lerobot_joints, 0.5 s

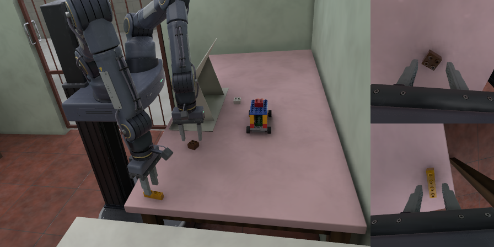R joints 42 41 -12 113 -24 13 -18, 286 -461 786, 0 0 -100, -16 -99 0, 36. L joints -43 81 7 81 -35 39 -9, 354 -185 786, 0 0 -100, -100 -7 0, 53. Torso joints 573. Base. Camera 649 -1120 1417, -27 82 -50, 96 24 -14
{"right_j1.pos": 41.7, "right_j2.pos": 40.6, "right_j3.pos": -12.0, "right_j4.pos": 112.8, "right_j5.pos": -24.2, "right_j6.pos": 12.6, "right_j7.pos": -17.7, "right_grip.pos": 33, "left_j1.pos": -42.9, "left_j2.pos": 80.8, "left_j3.pos": 7.1, "left_j4.pos": 80.5, "left_j5.pos": -35.3, "left_j6.pos": 39.0, "left_j7.pos": -9.4, "left_grip.pos": 48, "t1.pos": 573.3, "forward.pos": 0.0, "left.pos": 0.0, "turn_left.pos": 0.0}

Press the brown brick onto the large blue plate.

{"right_j1.pos": 41.6, "right_j2.pos": 40.6, "right_j3.pos": -12.0, "right_j4.pos": 112.9, "right_j5.pos": -24.2, "right_j6.pos": 12.6, "right_j7.pos": -17.7, "right_grip.pos": 33, "left_j1.pos": -39.8, "left_j2.pos": 81.4, "left_j3.pos": 11.2, "left_j4.pos": 80.4, "left_j5.pos": -41.6, "left_j6.pos": 40.8, "left_j7.pos": -27.8, "left_grip.pos": 48, "t1.pos": 573.3, "forward.pos": 0.0, "left.pos": -0.1, "turn_left.pos": 0.0}
